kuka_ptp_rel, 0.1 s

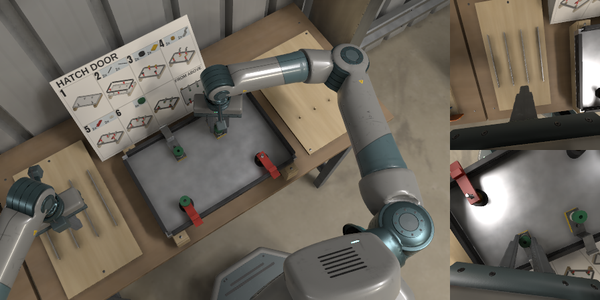R joints 84 29 -80 105 -94 98 110, 579 -101 75, 0 0 -100, 56 83 0, 28. L joints 96 64 -86 116 -84 97 -128, 519 371 137, 0 0 -100, 0 -100 0, 0. Torso joints 670. Base. Camera 138 155 1169, 31 -20 -93, -53 -85 0

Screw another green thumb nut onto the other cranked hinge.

R: PTP_REL {A1 0.00, A2 0.00, A3 0.00, A4 0.03, A5 -0.02, A6 0.00, A7 0.09}
R: GRIP(41.4)
L: GRIP(0.1)
